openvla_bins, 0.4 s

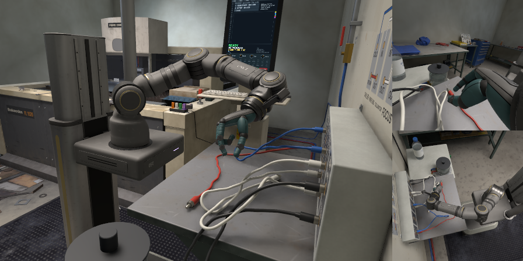R 77 47 571, -9 93 -35, -99 -12 -6, 5, tips 13 27 104, 13 53 106, 6 36 62. Base. Camera 318, 3 -96 -28

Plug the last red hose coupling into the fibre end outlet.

99 157 141 119 197 145 17 128 128 128 128 128 128 128 128 128 128 128 128
